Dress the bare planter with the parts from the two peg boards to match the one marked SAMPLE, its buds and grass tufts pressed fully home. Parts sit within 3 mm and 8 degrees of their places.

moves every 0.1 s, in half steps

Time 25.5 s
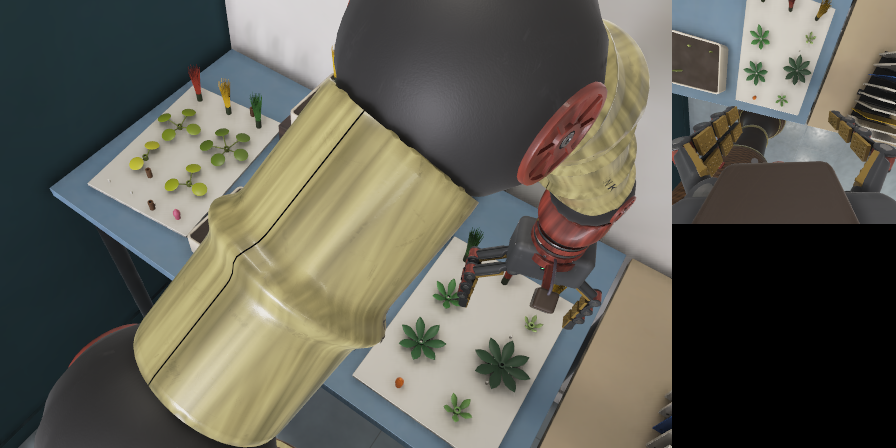C554 R569683348500600500595501468132e514538300

R497496500
B501503498
B505510494
B510519489
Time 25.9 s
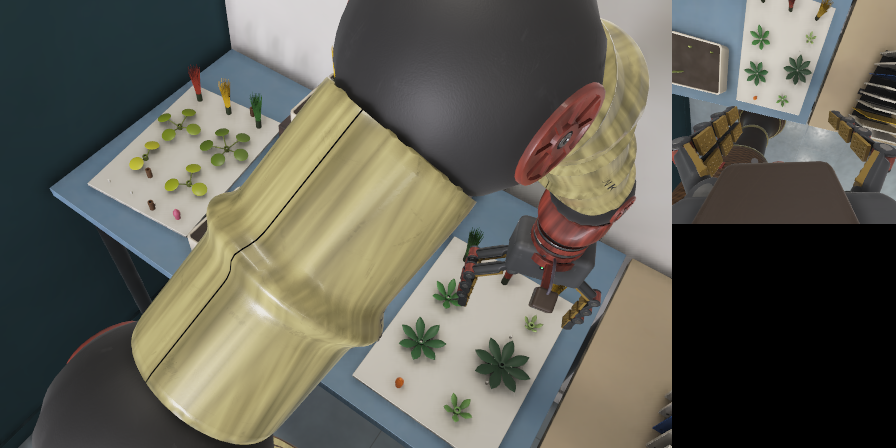C554 R568682349499600501594501467132e512538302

B515528484
B520537478
B524544474
B527550471
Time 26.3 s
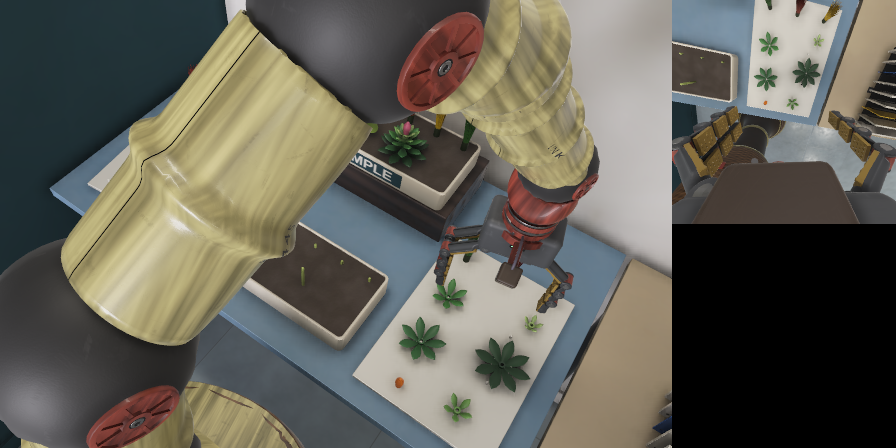C554 R560682357500600500592501461132e503538312

R499498496 B530555468
B532557466
B532558465
B532558466
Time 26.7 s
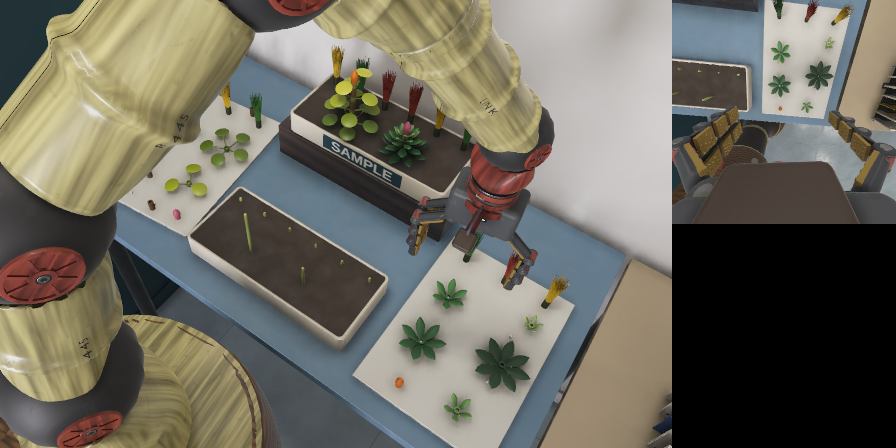C554 R551683368499600500587501452132e490538328

B531556467
B528552469
B525547472
B522541476
